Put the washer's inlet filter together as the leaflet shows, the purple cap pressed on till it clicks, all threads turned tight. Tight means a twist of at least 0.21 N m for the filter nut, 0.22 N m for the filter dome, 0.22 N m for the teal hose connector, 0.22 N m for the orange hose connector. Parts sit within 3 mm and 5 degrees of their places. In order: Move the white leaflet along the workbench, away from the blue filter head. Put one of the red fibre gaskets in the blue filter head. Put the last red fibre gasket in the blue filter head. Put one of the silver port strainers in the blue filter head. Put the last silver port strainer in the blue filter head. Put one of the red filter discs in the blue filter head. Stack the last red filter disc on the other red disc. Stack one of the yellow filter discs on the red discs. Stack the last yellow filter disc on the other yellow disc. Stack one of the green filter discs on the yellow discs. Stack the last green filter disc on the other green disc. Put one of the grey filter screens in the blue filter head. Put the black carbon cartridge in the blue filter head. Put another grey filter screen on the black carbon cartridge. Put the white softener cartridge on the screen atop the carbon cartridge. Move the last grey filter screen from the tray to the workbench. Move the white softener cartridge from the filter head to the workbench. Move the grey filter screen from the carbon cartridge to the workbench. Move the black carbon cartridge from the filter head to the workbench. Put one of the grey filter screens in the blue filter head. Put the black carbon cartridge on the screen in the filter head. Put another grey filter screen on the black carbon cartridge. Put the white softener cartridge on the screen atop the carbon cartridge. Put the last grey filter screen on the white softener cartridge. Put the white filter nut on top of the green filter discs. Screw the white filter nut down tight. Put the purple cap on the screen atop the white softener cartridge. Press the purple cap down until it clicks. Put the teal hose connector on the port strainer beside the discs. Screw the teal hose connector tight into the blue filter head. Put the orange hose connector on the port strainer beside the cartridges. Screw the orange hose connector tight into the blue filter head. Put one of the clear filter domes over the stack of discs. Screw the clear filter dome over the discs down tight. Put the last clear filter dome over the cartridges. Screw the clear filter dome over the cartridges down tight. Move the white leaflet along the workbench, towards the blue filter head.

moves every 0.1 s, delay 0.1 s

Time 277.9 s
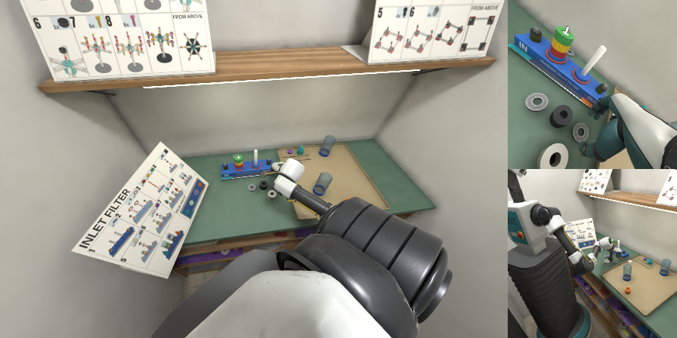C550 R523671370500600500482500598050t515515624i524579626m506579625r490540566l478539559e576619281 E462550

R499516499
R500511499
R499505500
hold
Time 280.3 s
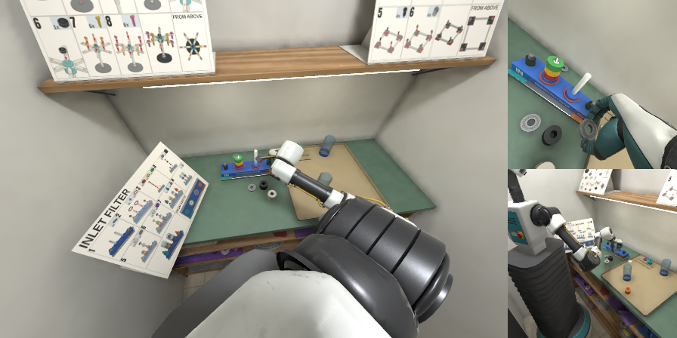C550 R516648378500600501482499598029t515523624i524567625m506568624r490541561l479540555e575614294 E462550

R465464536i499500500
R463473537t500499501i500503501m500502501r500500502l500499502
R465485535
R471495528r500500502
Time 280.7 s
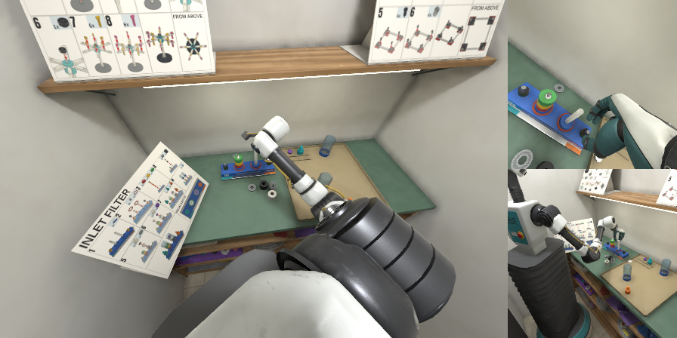C550 R503638391500600500482500598030t515524625i523569626m506569625r490540563l478540556e549620305 E462550

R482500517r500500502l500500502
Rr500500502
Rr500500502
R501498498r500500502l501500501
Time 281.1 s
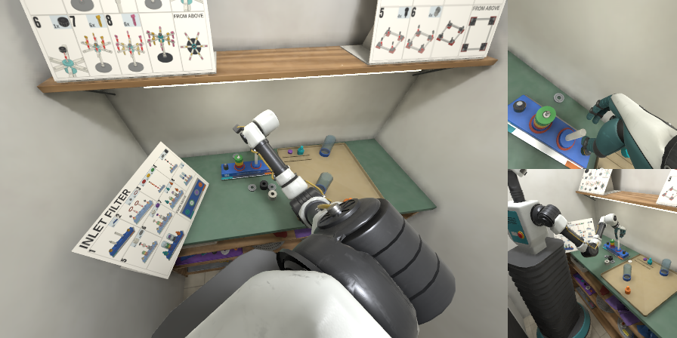C550 R499638396500600500481500598031t515524625i524569626m506570625r490540565l478540558e540620307 E462550

hold
hold
R497498484t500497500i500504500m500504500
R494498467t500491500i500509500m500509500
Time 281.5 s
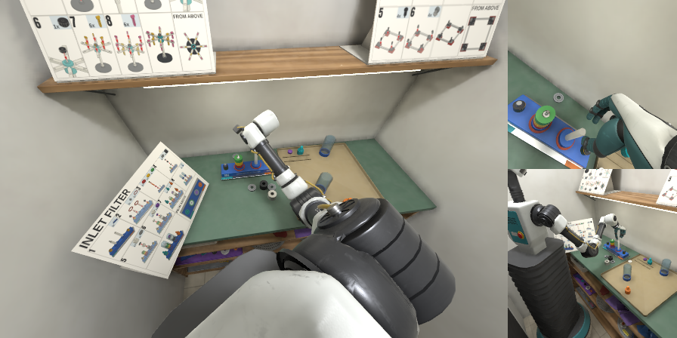C550 R499638396500600500482500598031t515524625i524570626m506570625r490540566l479539559e540621307 E462550

R492503453
R491510448
R492522450
R493533457
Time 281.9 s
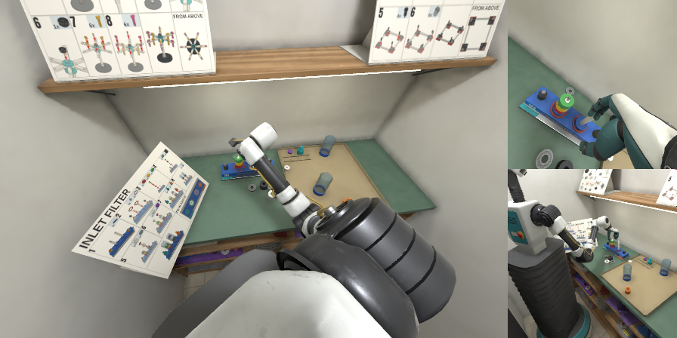C550 R496641378500600501482499598048t515515625i524578626m507578625r490540566l479539559e542627297 E462550

R494543467
R495548477
R497546486
R499538493
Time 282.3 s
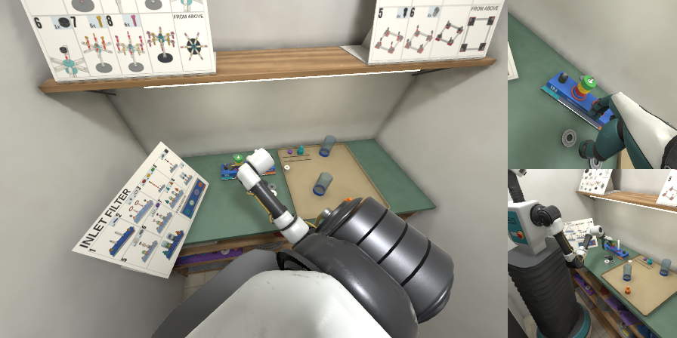C550 R494658367500600500482500598049t515515625i524578626m507579625r490540566l479539559e540634280 E462550

R499524497
hold
hold
R499499499
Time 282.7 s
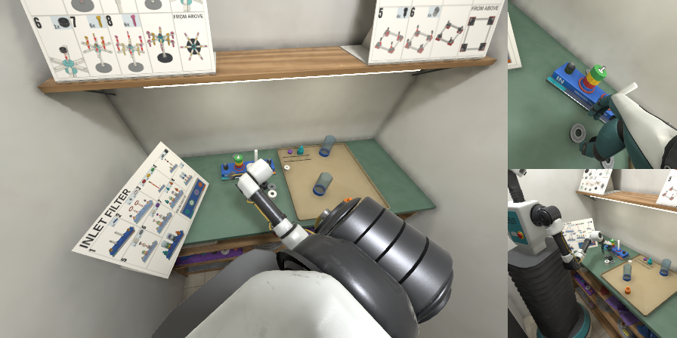C550 R494667366500600500482500598049t515515625i524578626m507579625r490540566l479539559e540635275 E462550

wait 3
R500509500
R500520500
R499525499
R499522499
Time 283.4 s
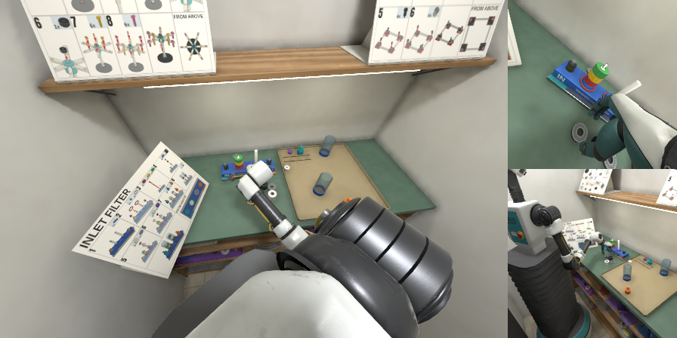C550 R494672366500600500482500598049t515515625i524578626m507579625r490540566l479539559e540635273 E462550

R499517499
R500512499
R499507499
hold
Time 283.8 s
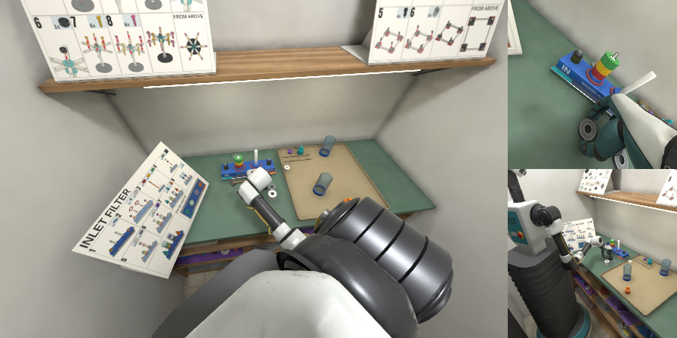C550 R494678366500600500482500598049t515515625i524578626m507579625r490540566l479539559e539635272 E462550

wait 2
R500501500
R500502500
Rt501500499
Ri500501499
R499502499
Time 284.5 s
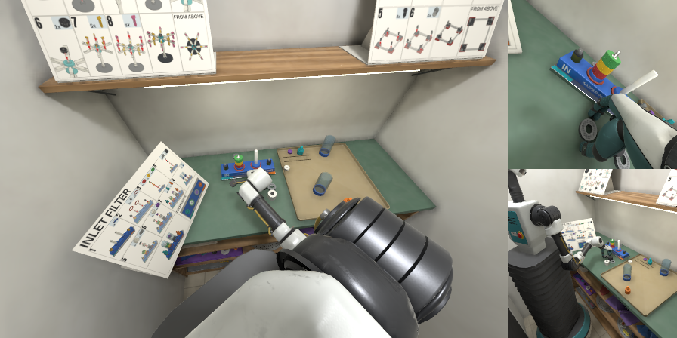C550 R494679366500600501481499598049t515514624i524578625m507578625r490540566l479539559e539635273 E462550

Rt501501500m500501500
hold
Rt500510500i500490500m500496500
Ri500490501
Rt500505500i500496500
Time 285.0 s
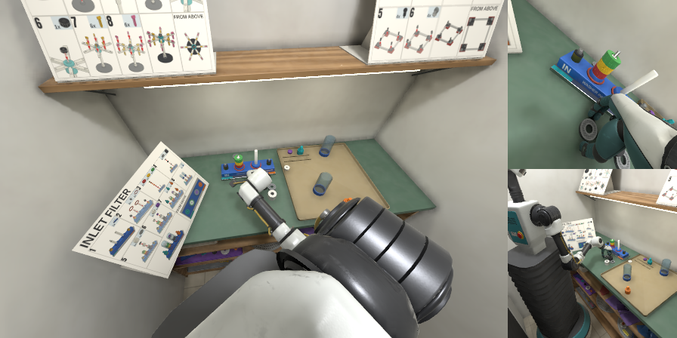C550 R494679366500600500481500598045t515516624i524574625m506577625r490540566l479539559e539635273 E462550

Rt500504500i500498500m500496500
Rt500503500m500496500
Rm500496500
Rt501504500
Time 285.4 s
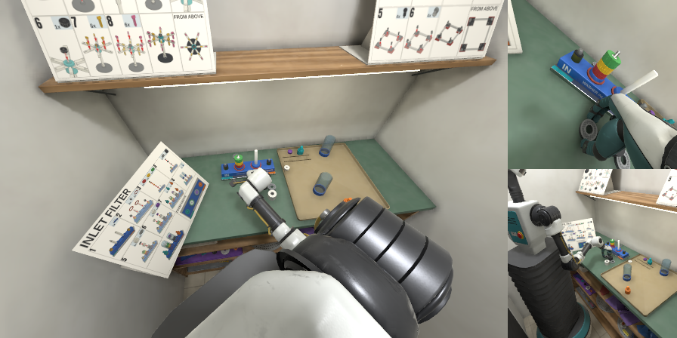C550 R494679366500600500482500598036t514519624i524571625m506571625r490540566l479539559e539635273 E462550

Rt501501500m500501500
Rt501505500i500498500m500499500r500500498l500500499
Rr500500497l500500498
Rl500500497
R500501499t501506499i500498499m500498499r500500497
Ri500497499
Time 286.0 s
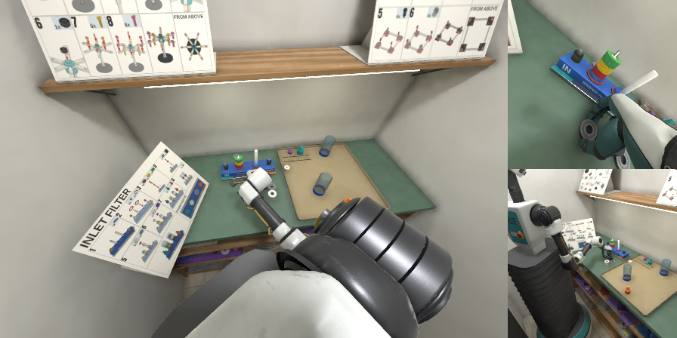C550 R494679366500600500481500598036t515520625i524570625m506570625r490540563l479540557e539635273 E462550

Rm500498500r500501498l500501499
hold
hold
R499499500
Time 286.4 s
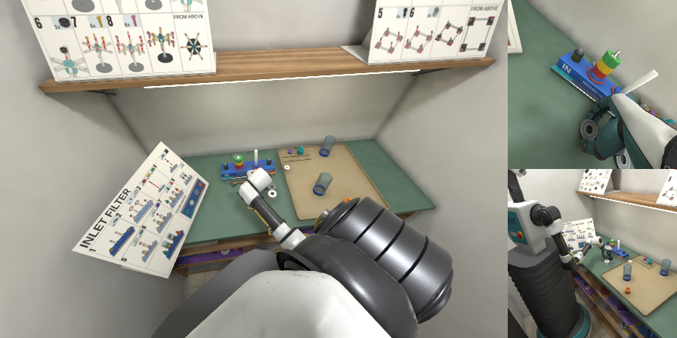C550 R494679366500600500481500598035t515520624i524569625m506570625r490541561l478540555e539635273 E462550

R499497500
R499494500
R499491499
R499487499
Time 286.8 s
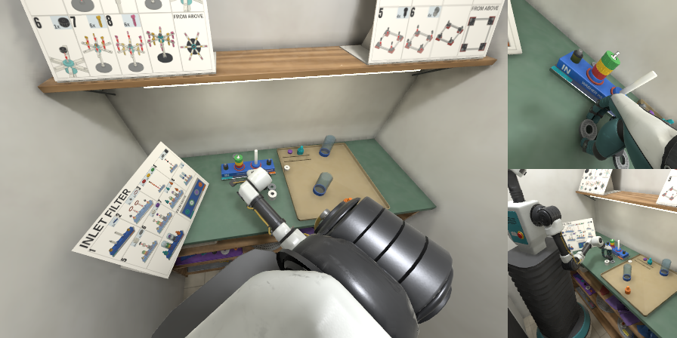C550 R494678366500600500482500598034t515520624i524569625m506570625r490541561l478540555e539635272 E462550

R499482499
R500476500
R500470501
R500461503
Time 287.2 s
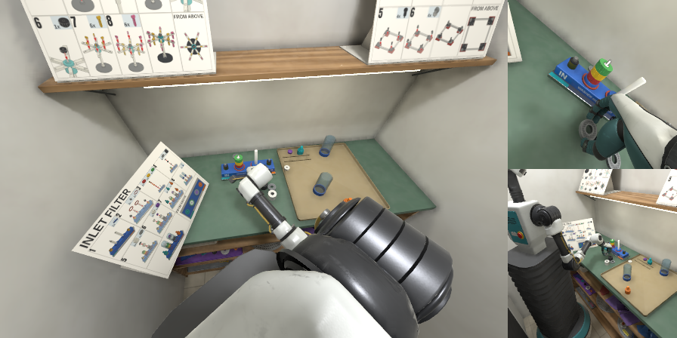C550 R494669366500600500482500598034t515520624i524569625m506570625r490541561l478540555e540635274 E462550

R500452506
R501447510
R502446516
R503449524
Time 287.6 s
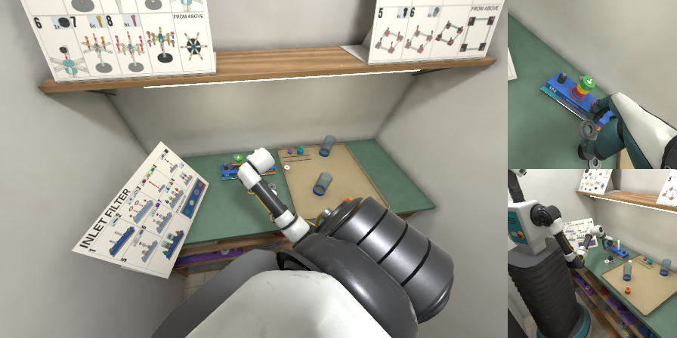C550 R495653369500600501482499598034t515520624i524569625m506570625r490541561l478541555e541633281 E462550

R504456533
R506468542
R507482548
R507496545t499505499i499498500m500498499
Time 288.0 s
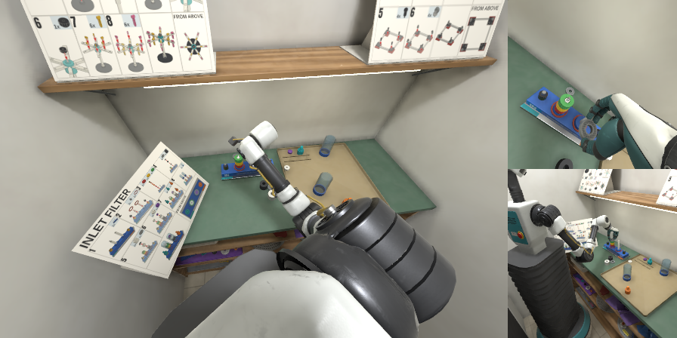C550 R497638383500600500482500598034t515520624i524569625m506570625r490541561l478541555e542626298 E462550

R506503538500499500500
R503504522
R501501508
hold
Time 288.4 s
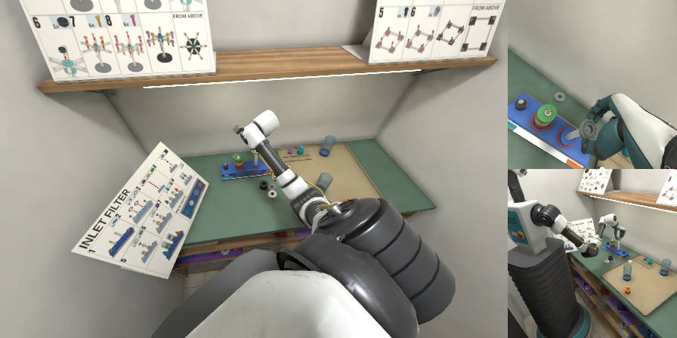C550 R499639396500600499481501598034t514521624i524570625m506570625r490541561l478541555e540621307 E462550

hold
hold
hold
hold
R500499498
